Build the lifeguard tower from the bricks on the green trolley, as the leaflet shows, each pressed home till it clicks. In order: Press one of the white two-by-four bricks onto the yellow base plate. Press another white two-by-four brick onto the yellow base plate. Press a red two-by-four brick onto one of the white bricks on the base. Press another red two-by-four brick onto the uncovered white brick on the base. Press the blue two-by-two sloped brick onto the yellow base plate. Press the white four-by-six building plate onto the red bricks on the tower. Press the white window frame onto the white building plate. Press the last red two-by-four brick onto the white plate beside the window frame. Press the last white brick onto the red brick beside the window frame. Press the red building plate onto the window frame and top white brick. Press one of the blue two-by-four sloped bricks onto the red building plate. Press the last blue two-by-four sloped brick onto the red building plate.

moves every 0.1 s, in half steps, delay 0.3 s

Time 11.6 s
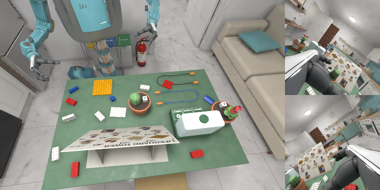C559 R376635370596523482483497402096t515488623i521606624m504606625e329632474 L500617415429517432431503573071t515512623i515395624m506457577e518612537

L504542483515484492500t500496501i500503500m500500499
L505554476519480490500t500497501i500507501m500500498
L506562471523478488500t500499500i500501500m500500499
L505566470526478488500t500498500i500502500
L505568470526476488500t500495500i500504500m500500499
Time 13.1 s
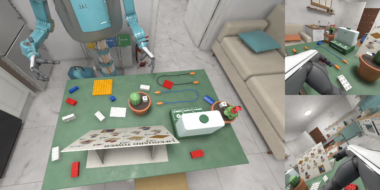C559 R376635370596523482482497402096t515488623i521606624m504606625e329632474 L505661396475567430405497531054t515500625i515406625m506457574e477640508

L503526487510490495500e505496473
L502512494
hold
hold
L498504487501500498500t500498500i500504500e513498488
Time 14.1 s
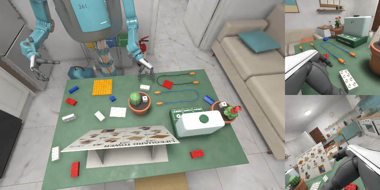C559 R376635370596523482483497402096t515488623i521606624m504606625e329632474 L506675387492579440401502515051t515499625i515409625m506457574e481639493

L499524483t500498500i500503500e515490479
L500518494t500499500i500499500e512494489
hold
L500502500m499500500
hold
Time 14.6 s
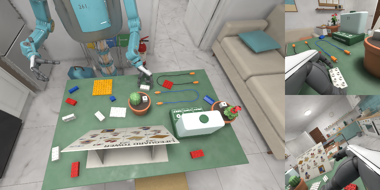C559 R376635370596523482483497402096t515488623i521606624m504606625e329632474 L505682378492579439401502515046t515496625i515413625m507457574e486636484

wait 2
Lt500496500i500506500
Lt500490500i500512500e510498498
Lt500490500
Lt500501500i500501500
Lt500497500i500504500m500500499
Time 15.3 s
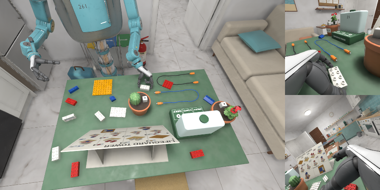C559 R376635370596523482483497402096t515488623i521606624m504606625e329632474 L505683378492579440401502515045t515495625i515413625m506457574e487636483

Lt501492500i501509500m501500497
Lt501488499i501511499
Lm500500497
Lt500487499i500512499m500500497
Li501512499m500500497e510496498
Lm500500497
hold
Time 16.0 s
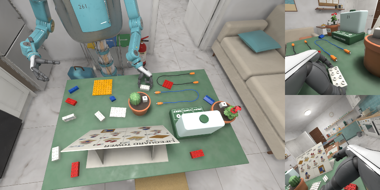C559 R376635370596523482483497402096t515488623i521606624m504606625e329632474 L505683378492579440401502515039t516492624i515418625m506457571e488635483

Lm500500497
hold
hold
L494484500500504500500m500499497
L487466500500508500500
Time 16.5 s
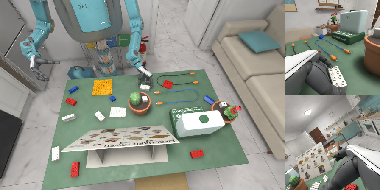C559 R376635370596523482483497402096t515488623i521606624m504606625e329632474 L505683378492579440401502515039t515491624i516418625m506457567e489635483

L473466501502516501500
L459478499502526501500
L449488498500532500500e524496512
L443492498500536500500
L443496498500536503500
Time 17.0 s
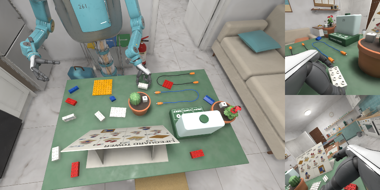C559 R376635370596523482483497402096t515488623i521606624m504606625e329632474 L501677378487580441403501524040t515491624i516418625m506456563e491635485

L443498498500536503500
L440498499500538500500
L440498499500538500500
L442498497500538503500
L442496497500536503500
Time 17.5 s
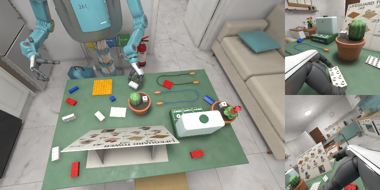C559 R376635370596523482483497402096t515488623i521606624m504606625e329632474 L485676378468580448415501553040t515491624i516418625m506456563e496634487

L442498497500536500500e525482480
L442498497500538500500
L442498497500538500500
L439496497499536502500
L439496497499536502500
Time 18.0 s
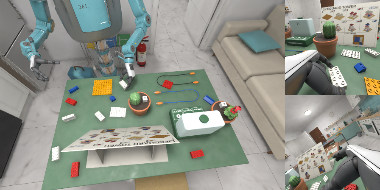C559 R376635370596523482483497402096t515488623i521606624m504606625e329632474 L469675378453580462438501579040t515491624i516418625m506456563e501631484

L439498497500536500500
L440500496500538500500
L440502496500536500500t502488500m500499499
L449504498500532500500
L459510499500526500500
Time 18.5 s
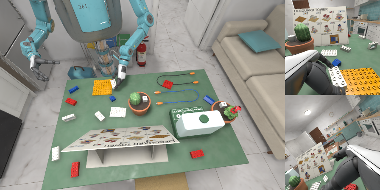C559 R376635370596523482483497402096t515488623i521606624m504606625e329632474 L452675378443579479468501595040t515491624i516418625m506456563e505626476

L476516498499516502500
L490520499
L497514500500502500500
hold
hold
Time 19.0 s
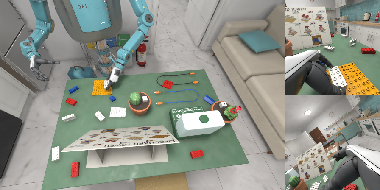C559 R376635370596523482482497402096t515488623i521606624m504606625e329632474 L441678378440579492490502599040t516491625i516418625m506455562e505619465

hold
L499500502
L499502504500502500500
L499504504
L499506502t499488499
L499508502
L499508502
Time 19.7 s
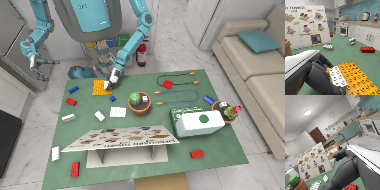C559 R376635370596523482483497402096t515488623i521606624m504606625e329632474 L441679378440579493491502600040t516491625i516418625m506455562e504619465

L500508500
L500510500
L500510500
hold
hold
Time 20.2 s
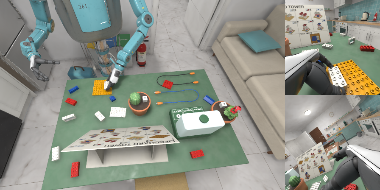C559 R376635370596523482483497402096t515488623i521606624m504606625e329632474 L441681379439579493491502600040t515491624i516418625m506455562e504620465

Lt501478498i501520497m500501502
Lt502465494i503532493
L499512502t502462492i503535491m500500501
L499514502t502460491i503537490
L496518502
L496524502t502461491m500500499
L497526503501500498500
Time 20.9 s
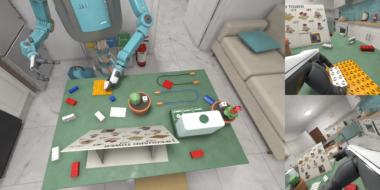C559 R376635370596523482483497402096t515488623i521606624m504606625e329632474 L441681378439579493491502600039t516491624i516420625m506455564e503620464

L499528502
L503528503
L506526502
L510528504
L512528505
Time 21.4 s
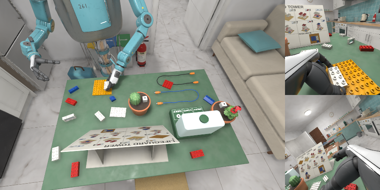C559 R376635370596523482483497402096t515488623i521606624m504606625e329632474 L440682378439579493492503600039t517491624i514420625m506455563e503619464

L512528505
L510526504
hold
hold
L513526503
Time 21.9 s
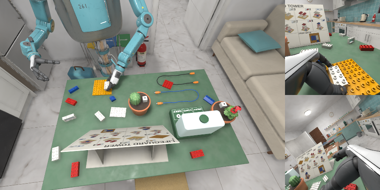C559 R376635370596523482482497402096t515488623i521606624m504606625e329632474 L441683378438578493493503600039t519491624i515420625m506455563e503619463

L517528504
L519530506
L520532504
L520532504
hold
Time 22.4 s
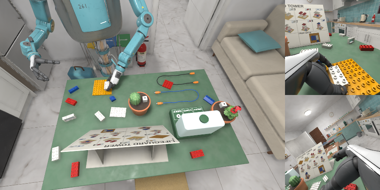C559 R375635370596522482482497402096t515488623i521606624m504606625e329632474 L441683378438578493493503600039t520491624i515420625m506455563e504618463

hold
L524532505
L527532505e504498498
L529532506e504496498
L530534508e503500503
Le500502503
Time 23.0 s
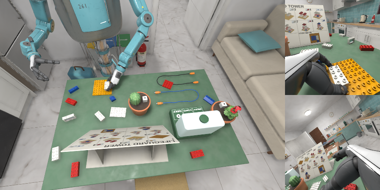C559 R375635370596522482483497402096t515488623i521606624m504606625e329632474 L442683378437578493493504600039t522491624i516420625m506455563e504618462

L523534507
hold
hold
L510524506t497470495i502528494
L498514506t498490500i500510499
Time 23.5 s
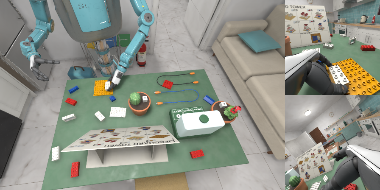C559 R375635370596522482483497402096t515488623i521606624m504606625e329632474 L443683378437577492493505600039t523491624i516420625m506455563e505616462

L489508504t500501500i500499500
L483502504
L485500503t501502500i500499500
L492498501t501502500i500499500
L498484499t499505500i500495500m500500502
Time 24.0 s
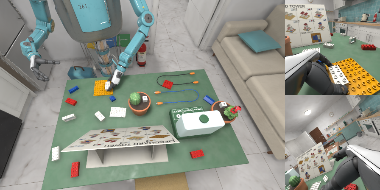C559 R376635370596523482483497402096t515488623i521606624m504606625e329632474 L443683378439579492492503600040t522492624i516418625m506455563e505618463

L500470500t496504500i500493500m500501506
L501468496t494501500i499495500m500502507
L500474487t494499500m500501507
L501486469t496498500m500500506
L500496455
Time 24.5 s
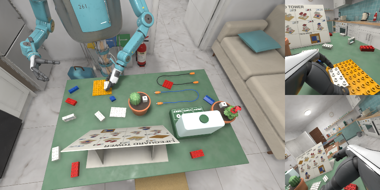C559 R376635370596523482483497402096t515488623i521606624m504606625e329632474 L441680379439579493492502600048t522497624i516413625m506455565e504619464

L501502456t499499500
L501506469t499499500m500500501
L500512484
L501516496
L501518498
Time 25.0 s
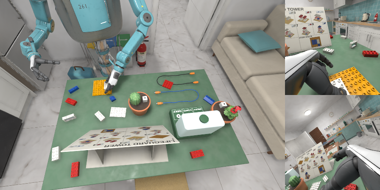C559 R376635370596523482482497402096t515488623i521606624m504606625e329632474 L441677371439579493492502600047t516496624i515411625m506456573e502614457

L502524501
L500528503
L499532504
L499532504t494497501
L498532506t490496501
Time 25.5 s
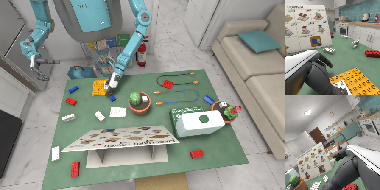C559 R376635370596523482483497402096t515488623i521606624m504606625e329632474 L441679368439579493491502600048t519497624i515411625m506457574e500612454

L496530505t487496501
Lt485496500
Lt483496500
Lt482495499
Lt481495499
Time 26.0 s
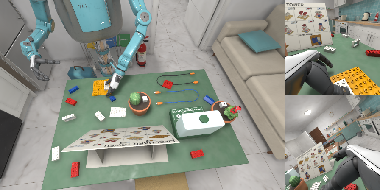C559 R376635370596523482483497402096t515488623i521606624m504606625e329632474 L442680368438578495492500600048t524497624i515411625m506457574e500611452

L495526503t480494499
L495520503t480494499
L496516505t480494499
L497512503t482494499
L502512501t483494499
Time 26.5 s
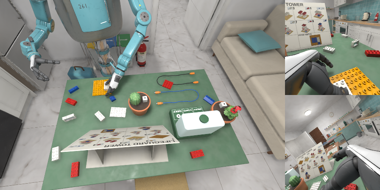C559 R376635370596523482483497402096t515488623i521606624m504606625e329632474 L441679368438578495492500600048t520496624i515411625m506457574e500611452

L502512501t484495498
L503508503
L506500502
L507488501t489495498
L507470501t492497499
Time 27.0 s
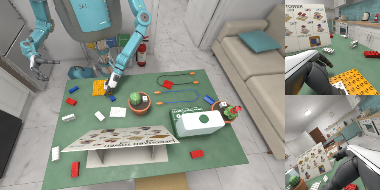C559 R376635370596523482483497402096t515488623i521606624m504606625e329632474 L440678368438579494492500600046t513495624i515411625m506457574e500613453

L502458501t496499500
L500456500t510504502
L499468502t513505502
L500484500t513504501
hold
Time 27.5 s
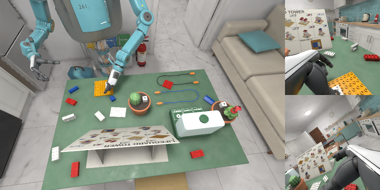C559 R376635370596523482483497402096t515488623i521606624m504606625e329632474 L441671369440579493491502600042t501491623i515411625m506457574e503613456

hold
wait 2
B498497504
B495491512
B491483521
B488476529
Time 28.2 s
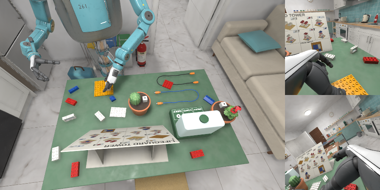C559 R376635370596523482483497402096t515488623i521606624m504606625e329632474 L441668369440579493492502600046t515495624i515411625m506457574e505612456

B485469537
B482463544
B479458551
B478453557
B476449562
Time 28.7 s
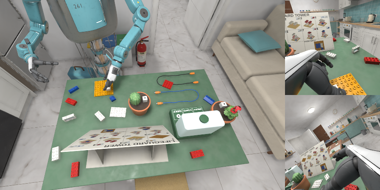C559 R375635368597523491491497400096t515488623i521606624m504606625e318632467 L440668372440579488483502598046t515495624i515411625m506457574e495612465

B474445566
B473441570
B473439574
B472438575
B472437576
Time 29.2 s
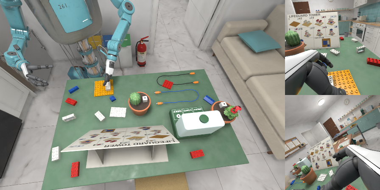C559 R373635362597523513514497401096t515488623i521606624m504606625e295632446 L435668381445579475461502592046t515495624i515411625m506457574e468612484

B472437576
B472438575
B472440572
B473442569
B475446566
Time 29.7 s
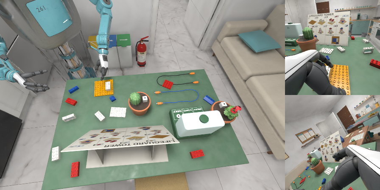C559 R372635354589523540542497409096t515488623i521606624m504606625e274632412 L427668390454579460436502577046t515495624i515411625m506457574e429612498

B477450561
B478454555
B480459549
B483466542
B486472535
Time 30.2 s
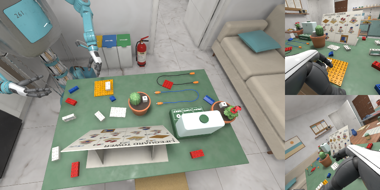C559 R374635347575522562564497423096t515488623i521606624m504606625e264632378 L417668396466579449418502557046t515495624i515411625m506457574e391612501

B489478527
B493485518
B496492510
L502500501
hold
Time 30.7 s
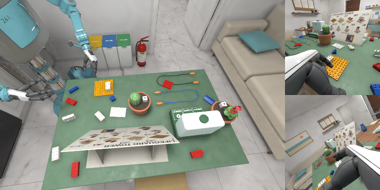C559 R376635343565523573575497434096t515488623i521606624m504606625e262632356 L410668398475579445410502544046t515495624i515411625m506457574e369612498

hold
hold
hold
Rm500499500
Ri498500500m500488501
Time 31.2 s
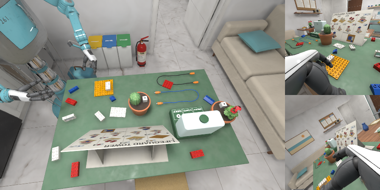C559 R376635343563523574576497435096t515488623i521606624m504606625e262632354 L410668398475579444410502543046t515495624i515411625m506457574e366612497

Ri496500500m500457488
Ri495500500m501442464
Ri496500500m502454454
Rm502478464
hold
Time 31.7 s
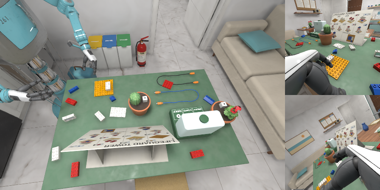C559 R376635343563523574576497435095t515488623i519606624m504591625e262632354 L410668398475579444410502543046t515495624i515411625m506457574e366612497

Rm501498493
Rm500499495
R499504492499502502500t500505501i500490501m500500496 L501498508
R500512476496506505500t500510501 L502490523500496500500
R500522455494510510500t500508501i500491501 L503482539500494503500
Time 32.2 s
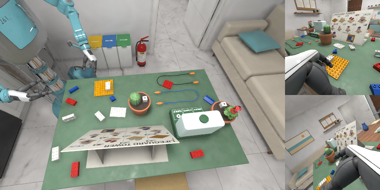C559 R376635343563523574576497435072t515488623i516605624m506544578e262632354 L410668398475579444410502543046t515495624i515411625m506457574e366612497

R500530436491514516500t500506500 L503476555500492503500
R499538422489516519500t500502501i500496501 L502472568500490503500
R499544412486518519500t500506501i500493501m500500499 L503468579500490503500
R499546406486520519500t500502500i499500500m500500501 L503466579499490502500
R500546405486522522500m500500501 L502470571500490500500
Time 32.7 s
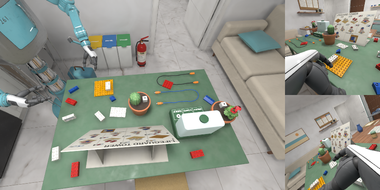C559 R376640334566530569572499431057t515497624i516595625m506544574e262631351 L410664406477579443408501539046t515495624i515411625m506457574e365612505

R500546405486522522500 L503476558500492500500
R500546405486522522500 L503482542499494502500
R499548406486522522500m500500499 L502490525e498484524
R499546406486522522500 L501496511
R502546406486520522500
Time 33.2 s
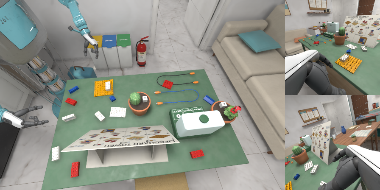C559 R376652308569550552558503419053t515500624i515593626m506544575e267630342 L411656425482579441405501530046t515495624i515411625m506457574e360609523

R502548406485520521500
R502546412485520521500
R503540420487520521500
R502532433488516516500
R501526453492512512500
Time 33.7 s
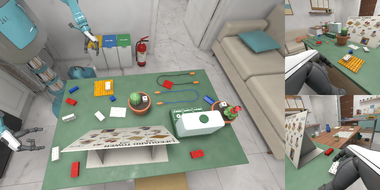C559 R376666282566569532542502409054t515500624i515594625m506544574e277629334 L412655428482579441404500529046t515495624i515411625m506457574e360607526

R501516472495508509500
R500506487
hold
hold
R512506505t500502500i501498500
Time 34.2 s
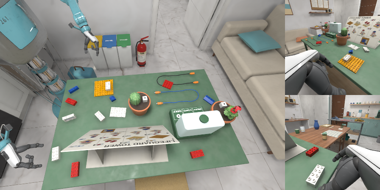C559 R376674266559579518530499405054t515500624i515594625m506544574e287629331 L412655428482579441404500529046t515495624i515411625m506457574e360607526

R526512509t500505500i501496500
R538518514i500496500 L500500500
R541522517
R537528516t500508500i500493500m500500498
R528528511498500499500t500502500i500498500m500500501
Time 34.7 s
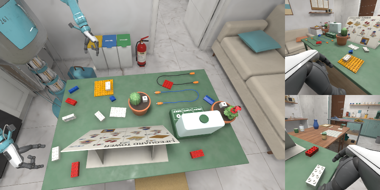C559 R378675267559579517530499404051t515501624i515592626m506544574e290629331 L412655428482579441404500529046t515495624i515411625m506457574e360607526

R516524506t500499500i500501500m500500501
R509518502t500497500i500503500
hold
hold
hold
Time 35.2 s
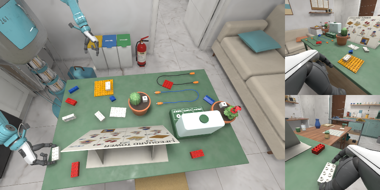C559 R387682270559579517530498405043t516507624i515587626m506544574e298630333 L412655428482579441404500529046t515495624i515411625m506457574e360607526

hold
Rt500505500i500495500
Rt500511500i500489500
Rt500511500i500489500
Rt500501500i500499500
Rt500505500i501495500m500500498
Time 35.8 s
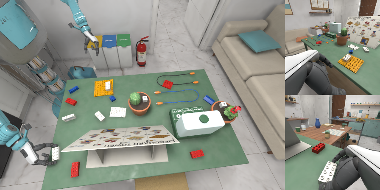C559 R387683270559579517530498405043t515507624i515586626m506544574e299630333 L412655428482579441404500529046t515495624i515411625m506457574e360607526

Rt500510500i501490500m500500497
Rt500511499
Rt501512499i501488499m500500497
Rm500500497
Rm500500497
Rm500500497
hold
Rm500500497
R502498501
R502482504m500500497
R504466511
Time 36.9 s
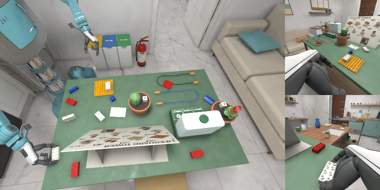C559 R387683270559579517530498405039t516510624i516583625m506544568e299630333 L412655428482579441404500529046t515495624i515411625m506457574e360607526

R511456533502502501500
R520454560i500489499m500501498
R527456576503504500500
R530462587
R534468593500504500500
